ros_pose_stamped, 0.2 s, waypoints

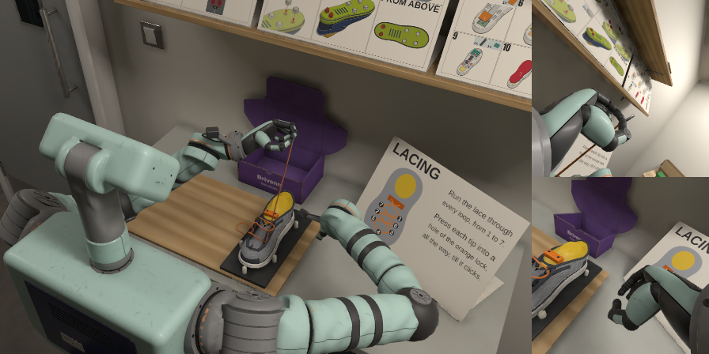R 525 -153 145, -4 34 -94, 100 2 -3, 3, tips 15 28 90, 15 51 92, 6 37 62. L 430 -110 486, -12 -99 11, -97 10 -21, 0, tips 15 -32 90, 16 -44 92, 5 -38 52. Base. Camera -366 -492 1150, 66 37 -65, 49 -87 0
right_pose: {position: {x: 0.5252, y: -0.1532, z: 0.1454}, orientation: {x: -0.692, y: -0.701, z: -0.109, w: 0.136}}
right_gripper: {position: 0.0028}
right_thumb: {thumb_x: 0.0147, thumb_y: 0.0284, thumb_z: 0.0901}
right_index: {index_x: 0.0149, index_y: 0.0509, index_z: 0.0921}
right_middle: {middle_x: 0.0056, middle_y: 0.0368, middle_z: 0.0622}
left_pose: {position: {x: 0.4296, y: -0.1100, z: 0.4858}, orientation: {x: 0.387, y: -0.544, z: 0.548, w: 0.504}}
left_gripper: {position: 0.0000}
left_thumb: {thumb_x: 0.0145, thumb_y: -0.0324, thumb_z: 0.0901}
left_index: {index_x: 0.0158, index_y: -0.0444, index_z: 0.0917}
left_middle: {middle_x: 0.0054, middle_y: -0.0376, middle_z: 0.0522}
base: {forward: 0.0000, left: 0.0000, turn_left: 0.000}

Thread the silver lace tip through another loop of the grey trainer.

right_pose: {position: {x: 0.5253, y: -0.1533, z: 0.1454}, orientation: {x: -0.692, y: -0.701, z: -0.109, w: 0.136}}
right_gripper: {position: 0.0023}
right_thumb: {thumb_x: 0.0148, thumb_y: 0.0288, thumb_z: 0.0900}
right_index: {index_x: 0.0148, index_y: 0.0508, index_z: 0.0920}
right_middle: {middle_x: 0.0055, middle_y: 0.0370, middle_z: 0.0622}
left_pose: {position: {x: 0.4285, y: -0.1126, z: 0.4973}, orientation: {x: 0.387, y: -0.544, z: 0.549, w: 0.503}}
left_thumb: {thumb_x: 0.0155, thumb_y: -0.0374, thumb_z: 0.0874}
left_index: {index_x: 0.0168, index_y: -0.0401, index_z: 0.0889}
left_middle: {middle_x: 0.0054, middle_y: -0.0377, middle_z: 0.0521}
base: {forward: 0.0000, left: -0.0001, turn_left: 0.000}
